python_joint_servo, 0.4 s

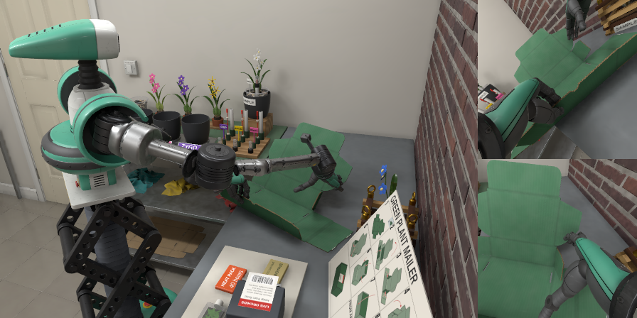R joints 74 52 -78 54 114 -57 -5, 602 -342 961, -21 48 -85, 98 11 -18, 96, tips 15 -36 106, 21 130 107, 4 130 108, -12 131 104, -31 125 84. L joints 47 -12 -86 80 -13 -93 87, 410 -205 907, 32 1 -95, -95 -4 -32, 0, tips 16 -41 124, 21 -54 125, 6 -51 125, -12 -48 121, -27 -49 109. Torso joints 331. Base. Camera -122 -1234 1650, 40 80 -45, 88 -47 -4
right.servo_j([1.298, 0.911, -1.370, 0.936, 1.995, -0.993, -0.082])
right.gripper.move(0.096)
right.move_thumb(0.015, -0.036, 0.106)
right.move_index(0.021, 0.130, 0.107)
right.move_middle(0.004, 0.130, 0.108)
right.move_ring(-0.012, 0.131, 0.104)
right.move_little(-0.031, 0.125, 0.084)
left.servo_j([0.815, -0.208, -1.499, 1.402, -0.224, -1.627, 1.525])
left.gripper.move(0.000)
left.move_thumb(0.016, -0.041, 0.124)
left.move_index(0.021, -0.054, 0.125)
left.move_middle(0.006, -0.051, 0.125)
left.move_ring(-0.012, -0.048, 0.121)
left.move_little(-0.027, -0.049, 0.109)
torso.move(0.331)
base.move(0.000, 0.000, 0.000)

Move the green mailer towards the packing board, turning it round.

right.servo_j([1.298, 0.904, -1.369, 0.923, 1.997, -0.996, -0.088])
right.move_thumb(0.015, -0.037, 0.106)
right.move_index(0.021, 0.131, 0.107)
right.move_ring(-0.013, 0.130, 0.105)
right.move_little(-0.031, 0.125, 0.083)
left.servo_j([0.806, -0.208, -1.503, 1.383, -0.229, -1.607, 1.534])
left.move_thumb(0.017, -0.080, 0.100)
left.move_index(0.020, -0.031, 0.113)
left.move_middle(0.005, -0.039, 0.118)
left.move_ring(-0.011, -0.043, 0.119)
